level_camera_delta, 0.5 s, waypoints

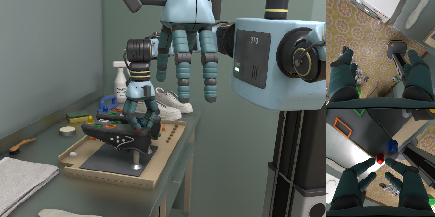R -55 333 952, 4 100 -7, 86 0 51, 20, tips 19 -18 131, 19 18 131, -19 17 131, -19 -18 131. L 33 101 485, 0 100 0, -23 0 97, 112, tips 19 66 131, 19 -66 131, -19 -66 131, -19 66 131. Base. Camera 1413, 1 28 96, 100 -3 0

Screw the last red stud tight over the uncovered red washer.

R508500509500422500501t500500500i500500500m500500500r500500500 L500500500500500500500 B500500500
